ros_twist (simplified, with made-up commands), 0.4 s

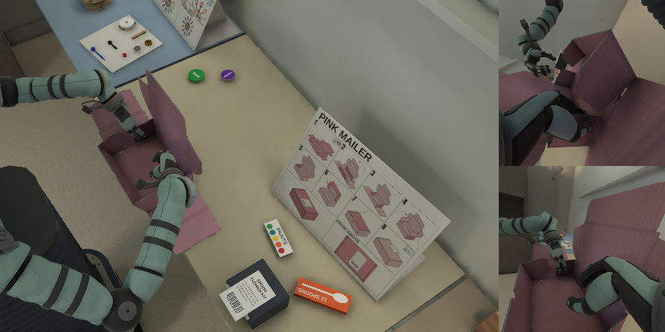R 468 -77 117, -30 56 -77, 71 67 21, 27, tips 13 21 104, 18 58 105, 3 62 105. L 496 110 35, 34 -6 -94, -5 99 -9, 0, tips 13 -34 103, 18 -43 105, 2 -44 105. Base. Camera 289 -826 1207, 30 47 -83, 84 -54 0

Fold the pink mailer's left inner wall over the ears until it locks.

right_twist: {linear: {x: -0.028, y: -0.018, z: -0.005}, angular: {x: 0.56, y: 0.41, z: -0.21}}
right_gripper: {position: 0.031}
right_thumb: {thumb_x: -0.001, thumb_y: -0.008, thumb_z: 0.002}
right_index: {index_x: -0.001, index_y: 0.008, index_z: 0.001}
right_middle: {middle_x: 0.000, middle_y: 0.000, middle_z: 0.000}
left_twist: {linear: {x: 0.000, y: 0.000, z: 0.000}, angular: {x: 0.00, y: 0.00, z: 0.00}}
left_gripper: {position: 0.000}
left_thumb: {thumb_x: 0.000, thumb_y: 0.000, thumb_z: 0.000}
left_index: {index_x: 0.001, index_y: 0.004, index_z: 0.000}
left_middle: {middle_x: 0.000, middle_y: 0.000, middle_z: 0.000}
cmd_vel: {linear: {x: 0.000, y: 0.000}, angular: {z: 0.000}}
